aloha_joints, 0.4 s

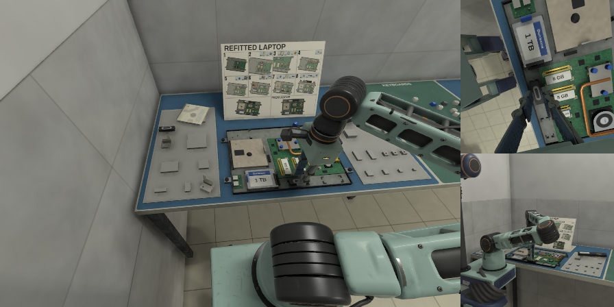R joints 98 76 112 140 -63 93 -44, 275 -121 897, -1 0 -100, 100 -1 -1, 24. Torso joints 269. Base. Head -6 52. Camera -6 127 1399, 61 -6 -79, -10 -99 0
[1.716, 1.327, 1.962, 2.446, -1.108, 1.632, -0.767, 0.17, 0.269, 0.000, 0.000, 0.000, -0.104, 0.908]

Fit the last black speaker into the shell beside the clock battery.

[1.434, 1.215, 1.931, 2.362, -1.059, 1.562, -0.569, 0.17, 0.269, 0.000, 0.000, 0.000, -0.103, 0.907]
